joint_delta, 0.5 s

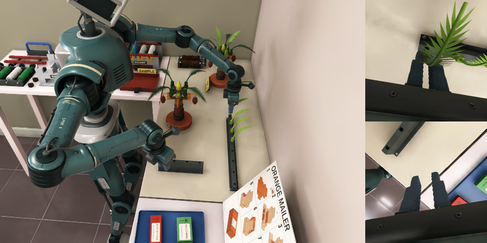R joints 93 91 -106 135 -97 67 -11, 317 -304 1012, 14 20 -97, 82 -57 0, 19. L joints 83 15 -105 52 95 -72 36, 592 138 929, 0 1 -100, -1 -100 -1, 10. Torso joints 496. Base. Camera 429 -978 1823, -5 75 -66, 100 7 0

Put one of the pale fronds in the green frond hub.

L617637506795508440640490 B500500500
